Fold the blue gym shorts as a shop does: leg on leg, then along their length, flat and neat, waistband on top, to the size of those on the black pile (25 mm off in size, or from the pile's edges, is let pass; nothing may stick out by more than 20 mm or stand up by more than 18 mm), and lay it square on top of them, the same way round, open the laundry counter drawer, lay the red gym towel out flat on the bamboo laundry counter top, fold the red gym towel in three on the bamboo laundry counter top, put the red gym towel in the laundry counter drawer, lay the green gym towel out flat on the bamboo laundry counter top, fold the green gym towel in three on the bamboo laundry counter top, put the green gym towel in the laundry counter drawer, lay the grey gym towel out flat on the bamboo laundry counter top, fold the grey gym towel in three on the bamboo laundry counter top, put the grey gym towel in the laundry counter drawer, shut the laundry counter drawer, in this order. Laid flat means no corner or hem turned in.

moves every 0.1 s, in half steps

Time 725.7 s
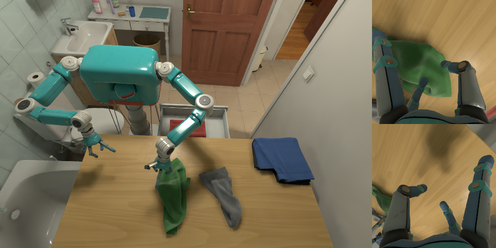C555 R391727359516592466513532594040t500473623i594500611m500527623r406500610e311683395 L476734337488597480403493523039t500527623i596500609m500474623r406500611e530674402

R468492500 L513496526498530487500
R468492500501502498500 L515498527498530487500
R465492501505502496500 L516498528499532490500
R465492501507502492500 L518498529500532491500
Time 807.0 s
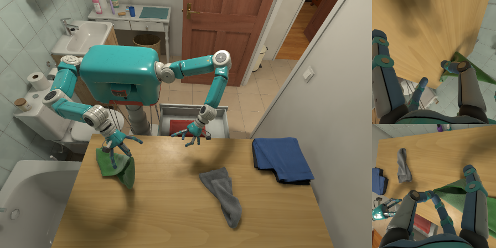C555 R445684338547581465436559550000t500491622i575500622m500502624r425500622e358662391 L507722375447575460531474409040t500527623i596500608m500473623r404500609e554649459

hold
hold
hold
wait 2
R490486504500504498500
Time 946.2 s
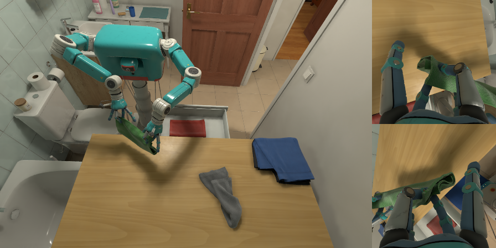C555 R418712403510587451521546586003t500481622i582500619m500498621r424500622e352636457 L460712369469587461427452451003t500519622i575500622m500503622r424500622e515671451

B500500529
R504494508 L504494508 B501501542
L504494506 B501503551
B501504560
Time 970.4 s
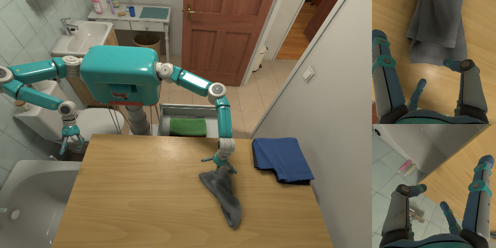C555 R356723363499578437600496493042t500472623i594500611m500527623r410500614e294647409 L554738345499599489462490408052t500533623i596500608m500468623r408500612e548673422

R472494503498522488500 L542514513504500500500
R474494505498522490500 L540514513504500502500
R476496505498520490500 L538512513504502502500
R480496503498518490500 L534510513504502500500
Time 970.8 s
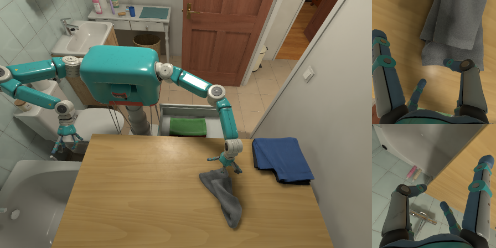C555 R351722364495577437597488478042t500472623i594500611m500527623r410500614e290649412 L563742347498600493462493408052t500533623i596500608m500468623r408500612e547675421

R480496503498518492500 L532510511504500500500
R482496502498516494500 L528510509
R490496502498508496500 L518506506
R496496502 L506500504500500500500
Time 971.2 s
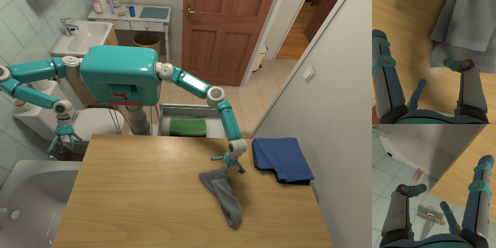C555 R348722364493577436594483469042t500472623i594500611m500527623r410500614e288650414 L568744349498600494462494408052t500533623i596500608m500468623r408500612e546677420

hold
hold
hold
L498506500t500497499m500504499
L498514500t500489497i497500503m500516495r498500498
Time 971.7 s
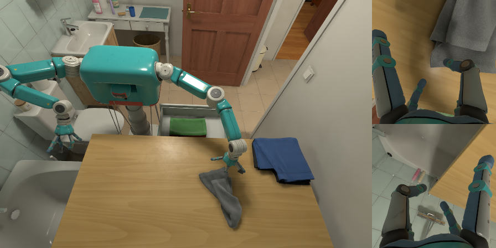C555 R348722364493577436594484469042t500472623i594500611m500527623r410500614e288650414 L567744349498600494462494408051t500532623i596500608m500468623r408500612e546678420

L498520502498498502500t500496499i499500500m500507498r496500497
L496524502t500488496i497500502m500517494r498500498
L496524502t500505502i501500499m500492503r494500495
L496524500498498500500i502500498r497500497
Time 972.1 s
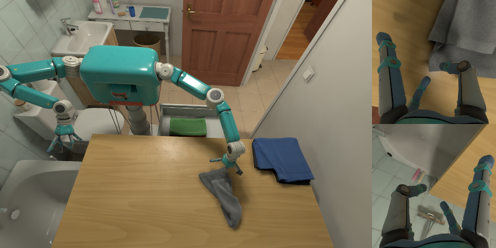C555 R348722364493577436594484469042t500472623i594500611m500527623r410500614e288650414 L567750349497600494463493408028t500523620i592500612m500481619r408500612e546681420

L498520500i502500498
L498516500498500500500i503500497r497500497
L498510502
Li503500497r497500497
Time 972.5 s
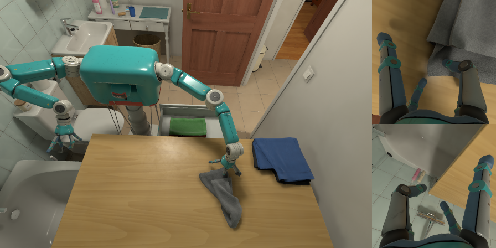C555 R348722364493577436594484470042t500472623i594500611m500527623r410500614e288650414 L566754349497600492463492407047t500530623i592500612m500470623r407500611e546683420

Lr497500497
Lr497500497
hold
L500498500
L500502500
L500504502
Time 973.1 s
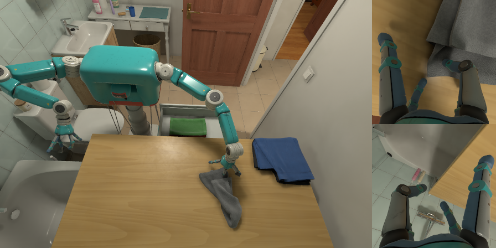C555 R348722364493577436594484470042t500472623i594500611m500527623r410500614e288650414 L566755348497600492463492407048t500530623i591500613m500470623r407500611e546683419

L500504502
L500504502
L500504502
L500504500
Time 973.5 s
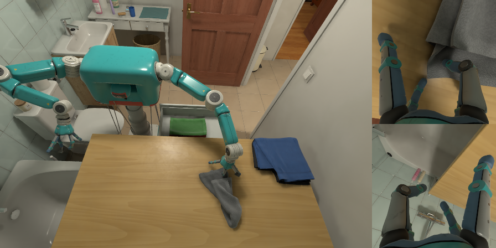C555 R348722364493577436594484470042t500472623i594500611m500527623r410500614e288650414 L566756349497600492463492407047t500531623i591500613m500470623r407500611e545684419

hold
hold
L500504500
hold
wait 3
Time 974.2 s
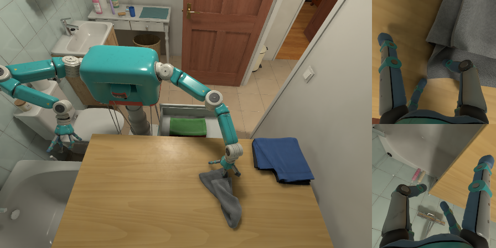C555 R348722364493577436594483470042t500472623i594500611m500527623r410500614e288650414 L566756349497600493463492407048t500531623i591500613m500470623r407500611e545684419

Lm500499501
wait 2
Lt500495500i505500495m500504501
hold
Lt500495500
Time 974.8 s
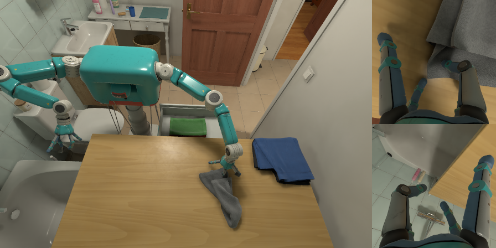C555 R348722364493577436594483470042t500472623i594500611m500527623r410500614e288650414 L566756349497600493463492407043t500527623i592500612m500471623r407500611e545684419

L498506500498500502500t500495500m500505500
Lt500495500m500505500
L498504500t500495500m500505500
L498504498t500495500m500505500
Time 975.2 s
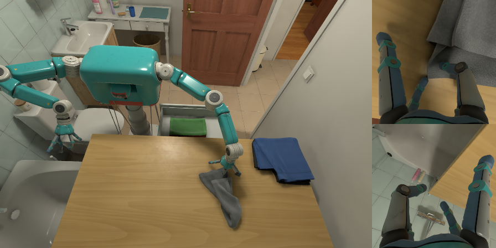C555 R348722364493577436594484470042t500472623i594500611m500527623r410500614e288650414 L566756349497600492464492407034t500522623i592500612m500474623r407500611e545684419

Lt500495500m500505500
L498504500t500495500
Lt500495500m500504501
Lt500494500m500504501
